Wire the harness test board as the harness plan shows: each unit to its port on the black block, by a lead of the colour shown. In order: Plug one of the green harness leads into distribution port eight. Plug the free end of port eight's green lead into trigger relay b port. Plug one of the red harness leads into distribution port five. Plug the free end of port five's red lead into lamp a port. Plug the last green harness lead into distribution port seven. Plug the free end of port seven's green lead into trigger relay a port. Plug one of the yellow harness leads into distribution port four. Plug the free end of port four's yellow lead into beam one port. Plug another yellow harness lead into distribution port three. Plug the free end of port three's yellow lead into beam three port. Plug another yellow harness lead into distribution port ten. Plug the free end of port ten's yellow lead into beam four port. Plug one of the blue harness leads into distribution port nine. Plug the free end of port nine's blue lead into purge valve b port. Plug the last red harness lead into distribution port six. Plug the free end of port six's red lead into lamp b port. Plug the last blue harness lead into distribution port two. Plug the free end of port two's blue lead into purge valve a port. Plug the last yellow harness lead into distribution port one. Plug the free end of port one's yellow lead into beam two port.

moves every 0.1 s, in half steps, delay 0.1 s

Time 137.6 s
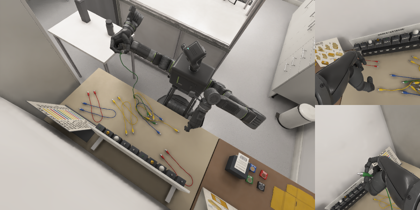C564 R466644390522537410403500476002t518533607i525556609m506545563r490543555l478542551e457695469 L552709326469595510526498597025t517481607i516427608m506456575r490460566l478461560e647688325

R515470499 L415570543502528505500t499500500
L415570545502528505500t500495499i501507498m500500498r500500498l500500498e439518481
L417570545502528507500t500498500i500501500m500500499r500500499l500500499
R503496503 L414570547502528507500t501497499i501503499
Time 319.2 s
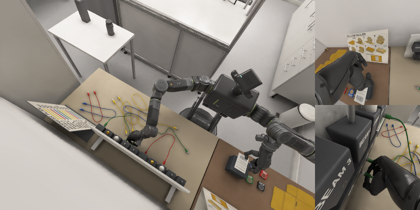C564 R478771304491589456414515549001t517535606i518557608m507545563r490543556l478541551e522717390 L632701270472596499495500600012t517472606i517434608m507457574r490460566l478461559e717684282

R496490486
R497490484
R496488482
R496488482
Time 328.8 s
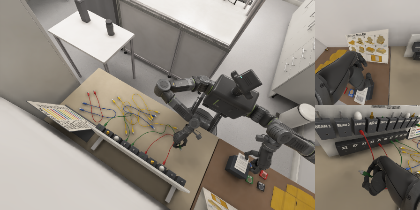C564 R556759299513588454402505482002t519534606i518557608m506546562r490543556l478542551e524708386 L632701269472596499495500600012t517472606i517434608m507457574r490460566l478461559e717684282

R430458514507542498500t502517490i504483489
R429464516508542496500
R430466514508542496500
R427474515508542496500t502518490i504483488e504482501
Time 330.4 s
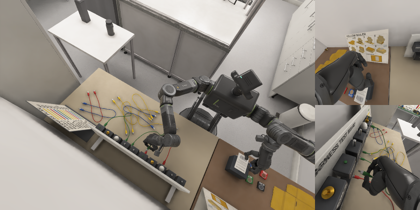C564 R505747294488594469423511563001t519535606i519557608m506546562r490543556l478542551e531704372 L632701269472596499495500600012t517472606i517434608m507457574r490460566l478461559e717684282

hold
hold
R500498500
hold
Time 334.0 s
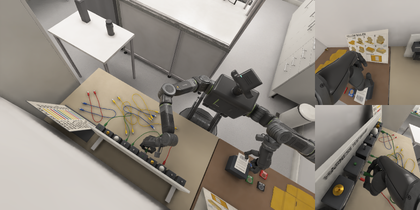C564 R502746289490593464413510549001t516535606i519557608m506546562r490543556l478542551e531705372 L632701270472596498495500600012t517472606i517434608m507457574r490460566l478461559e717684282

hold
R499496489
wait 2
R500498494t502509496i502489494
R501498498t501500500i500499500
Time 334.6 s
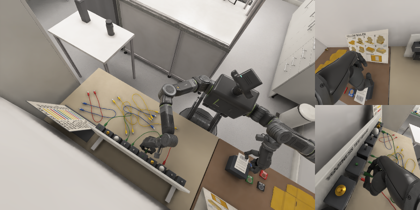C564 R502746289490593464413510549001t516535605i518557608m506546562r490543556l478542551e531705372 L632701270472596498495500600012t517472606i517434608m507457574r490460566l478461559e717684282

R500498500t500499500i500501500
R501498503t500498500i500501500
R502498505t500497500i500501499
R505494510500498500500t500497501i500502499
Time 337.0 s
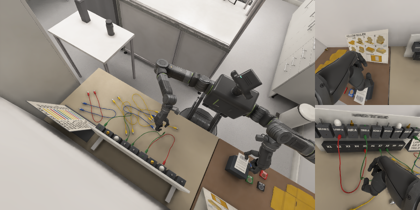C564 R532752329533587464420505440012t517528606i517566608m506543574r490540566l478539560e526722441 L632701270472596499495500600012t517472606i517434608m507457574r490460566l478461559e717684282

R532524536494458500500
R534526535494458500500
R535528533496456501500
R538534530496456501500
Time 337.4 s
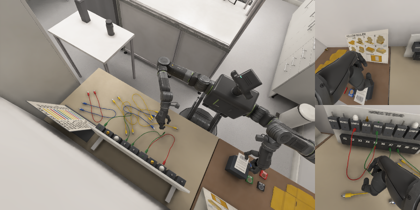C564 R538757336542586471440503420012t517528606i517566608m506543574r490540566l478539560e530725449 L632701270472596499495500600012t517472606i517434608m507457574r490460566l478461559e717684282

R540542524496458501500
R542548519496462499500
R539548509496470499500
R532544500496480499500
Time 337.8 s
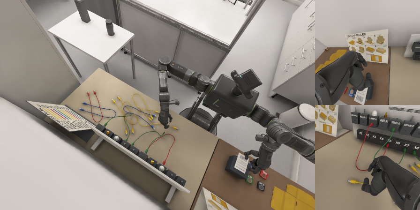C564 R545766341549585481463500407012t517528606i517566608m506543574r490540566l478539560e531726452 L632701270472596499495500600012t517472606i517434608m507457574r490460566l478461559e717684282

R522530497498488499500
hold
R504500499
R502498501
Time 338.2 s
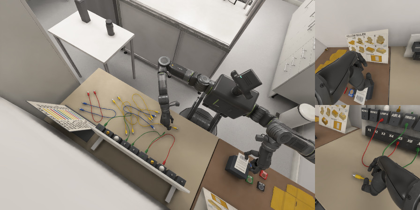C564 R549771341551585484470500405012t517528606i517566608m506543574r490540566l478539560e530726450 L632701270472596499495500600012t517472606i517434608m507457574r490460566l478461559e717684282

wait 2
R515510494
R527524490500502500500
R539536486
R536540487502502501500
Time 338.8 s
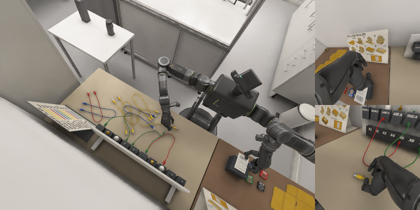C564 R552774340551585483469500405012t517528606i517566608m506543574r490540566l478539560e529726448 L632701270472596499495500600012t517472606i517434608m507457574r490460566l478461559e717684282

R529538489
R519532494
R511518498
hold
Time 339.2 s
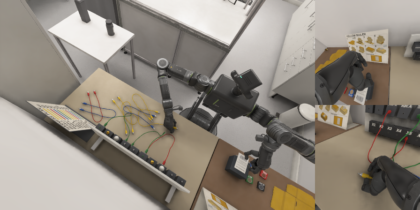C564 R556781338550585484469501405012t517528606i517566608m506543574r490540566l478539560e527726445 L632701269472596499495500600012t517472606i517434608m507457574r490460566l478461559e717684282

R502500501
hold
hold
hold
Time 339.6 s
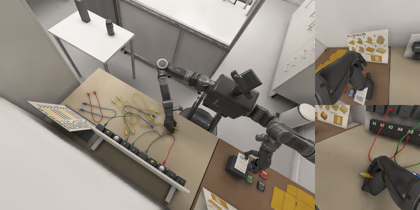C564 R557782338550585484469500405012t517528606i517566608m506543574r490540566l478539560e527726445 L632701270472596499495500600012t517472606i517434608m507457574r490460566l478461559e717684282

hold
hold
hold
Rt500504500i500496500
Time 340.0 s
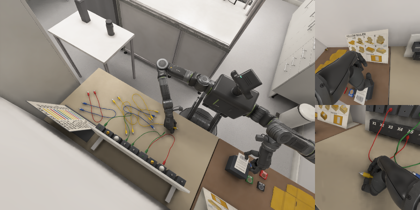C564 R557782338550585484469500405012t517528606i517566608m506543574r490540566l478539560e527726445 L632701270472596499495500600012t517472606i517434608m507457574r490460566l478461559e717684282

Rt501505500i501495500
Ri501495500
Rt500502500i500495500
Rt500501500i500495500
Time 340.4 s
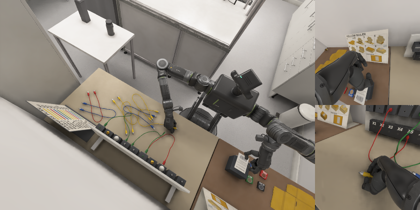C564 R557782338550585484469500405005t518532606i518561608m506543574r490540566l478539560e527726445 L632701270472596499495500600012t517472606i517434608m507457574r490460566l478461559e717684282

Rt500502500i501495500
Rt500499499i500499499
Rt501507496i502493495m500500498r500500498l500500499
Rt502514492i503486491m500500497r500500497l501500497
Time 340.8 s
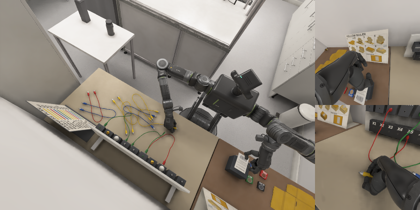C564 R556782338550585484469500405004t518532606i518558608m506543574r490540566l478539560e527726445 L632701270472596499495500600012t517472606i517434608m507457574r490460566l478461559e717684282

Rt502519490i503482489m500500497
R502496501m500500497r500500497l501501497
R502490501t502519490i504482489m500500497r500500497l501501497
R502482501m500500497
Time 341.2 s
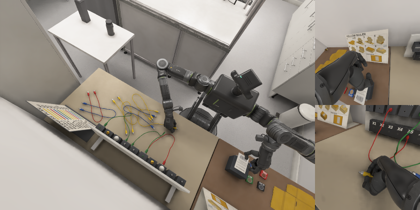C564 R556782338550585484469501405001t518534606i519557608m506543570r490540562l479539556e527726445 L632701270472596499495500600012t517472606i517434608m507457574r490460566l478461559e717684282

R504472501t502516491i503484490m500500497r500500497l500500498
R504466501m500500497l500500498
R502464501m500500497r500501497l500500498
R502468501m500500497l500501498
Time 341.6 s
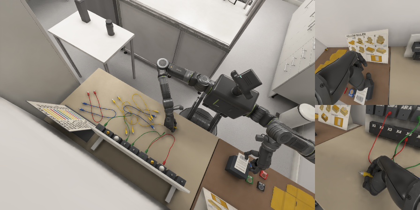C564 R557777338550585484468500405001t517534606i518557608m506544566r490540559l479540553e528726446 L632701270472596499495500600012t517472606i517434608m507457574r490460566l478461559e717684282

R502478501
Rm500501498r499501499
hold
Rm500501499r500501499l500501499
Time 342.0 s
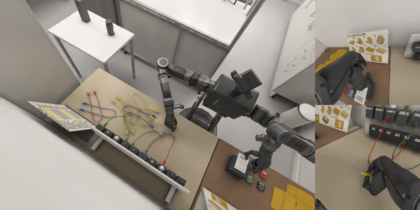C564 R557773338550585484468500405001t517535606i518557608m506544563r490541557l479541552e528726446 L632701270472596499495500600012t517472606i517434608m507457574r490460566l478461559e717684282

hold
hold
Rr499502499
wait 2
R504498499
hold
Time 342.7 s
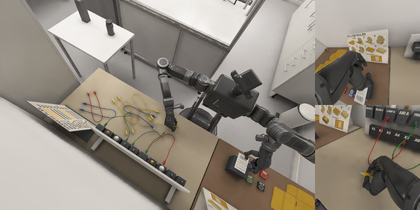C564 R557773338550585484469500405001t517535606i518557608m506545563r490543556l478542551e528726446 L632701270472596499495500600012t517472606i517434608m507457574r490460566l478461559e717684282

hold
hold
R489474509496504499500
R473448518493508496500
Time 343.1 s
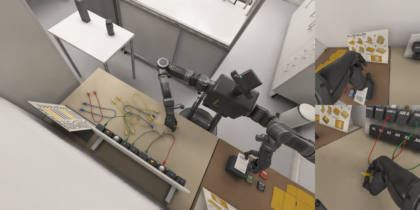C564 R557773338550585484469500405001t517535606i518557608m506545563r490543556l478542551e528726447 L632701270472596499495500600012t517472606i517434608m507457574r490460566l478461559e717684282

R454418529489512494500
R448404533490514492500e533514552 Le498500499
R443396536488514492500
R441394535489514490500t502518489i504483488
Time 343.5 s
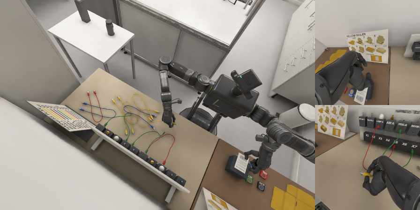C564 R548758343552581474461496408001t517535606i518557608m506545563r490543556l478542551e534728457 L632701270472596499495500600012t517472606i517434608m507457574r490460566l478461559e717684282

R441396535489514490500i504482488
R441392535489516490500
R441392535488516492500
R441392535488514492500e506510502
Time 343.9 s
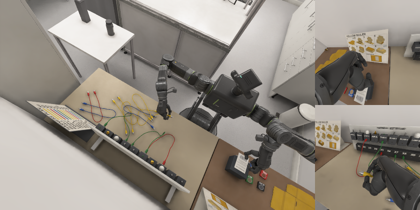C564 R537738349554575463451492413001t517535606i518557608m506545563r490543556l478542551e538730461 L632701270472596499495500600012t517472606i517434608m507457574r490460566l478461559e717684282

R446392534486514491500
R451388532486514491500
R460384524486516491500
R468380519486516491500
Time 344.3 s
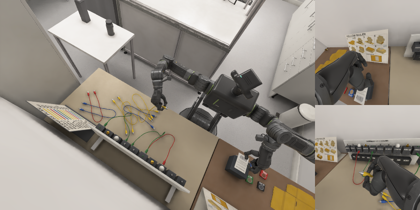C564 R526718355554569451443488419001t517535606i518557608m506545563r490543556l478542551e537730460 L632701270472596499495500600012t517472606i517434608m507457574r490460566l478461559e717684282

R480376510486518493500
R487374506486518493500
R496374501483516494500
R498376499483516494500
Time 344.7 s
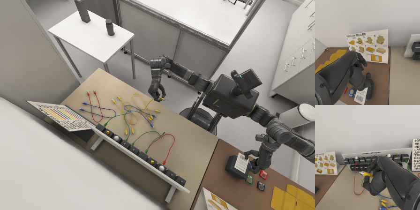C564 R522694356551561439433484428001t517535606i518557608m506545563r490543556l478542551e533725454 L632701270472596499495500600012t517472606i517434608m507457574r490460566l478461559e717684282

R501376498483516494500
R501376498485518495500
R503382499485516495500
R503388499485516495500e486452459
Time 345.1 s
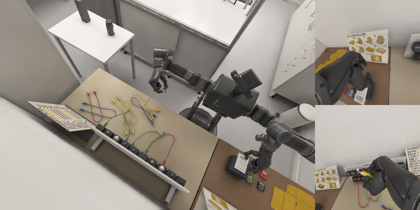C564 R521671356546552428425479437001t517535606i518557608m506545563r490543556l478542551e528717445 L632701270472596499495500600012t517472606i517434608m507457574r490460566l478461559e717684282

R503398499487514495500e491452465
R503404499487514495500e496448469
R503408499489512496500
R503408499487512495500
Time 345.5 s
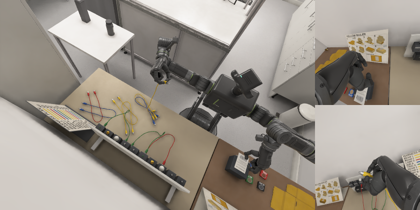C564 R520651355541544420419477446001t517535606i518557608m506545563r490543556l478542551e527707439 L632701270472596498495500600012t517472606i517434608m507457574r490460566l478461559e717684282

R503412499489512496500
R503424497489510496500
R504450499
R504478499496504499500
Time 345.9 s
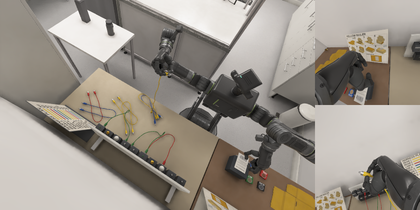C564 R520636355536537414415476453001t517535606i518557608m506545563r490543556l478542551e527699433 L632701270472596499495500600012t517472606i517434608m507457574r490460566l478461559e717684282

R502494501500502500500
hold
hold
hold
